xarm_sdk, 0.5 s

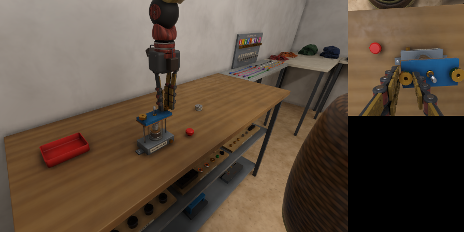R 549 266 151, 0 0 -100, -24 97 0, 25. Camera 52 501 409, 77 -42 -49, -47 -88 1
arm.set_servo_cartesian([548.6, 266.3, 151.0, -179.9, 0.2, -166.0])
arm.set_gripper_position(161)

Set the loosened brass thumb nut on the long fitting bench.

arm.set_servo_cartesian([548.1, 266.0, 151.2, -180.1, 0.3, -172.2])
arm.set_gripper_position(218)
